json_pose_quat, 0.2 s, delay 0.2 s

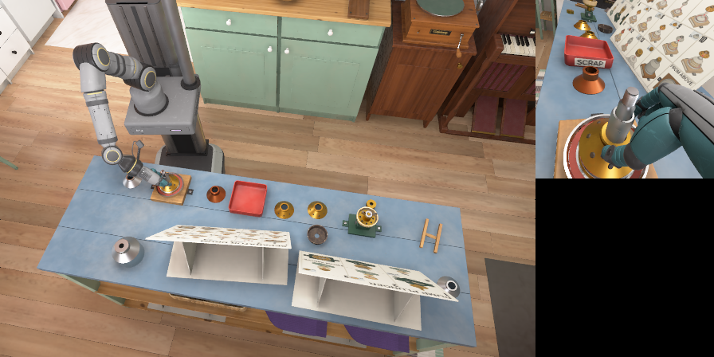R 439 120 79, -32 35 -88, 74 67 0, 20, tips 13 17 104, 12 62 105, 5 37 56. Base. Camera 1094 510 1203, -51 0 -86, 1 100 -1
{"arm": {"position": [0.439, 0.120, 0.079], "rotation": [0.223, -0.392, -0.887, -0.099], "gripper": 0.020, "thumb": [0.013, 0.017, 0.104], "index": [0.012, 0.062, 0.105], "middle": [0.005, 0.037, 0.056]}, "base": [0.000, 0.000, 0.000]}

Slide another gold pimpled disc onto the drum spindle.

{"arm": {"position": [0.439, 0.120, 0.078], "rotation": [0.221, -0.393, -0.887, -0.099], "gripper": 0.005, "thumb": [0.013, 0.019, 0.104], "index": [0.013, 0.060, 0.105]}}
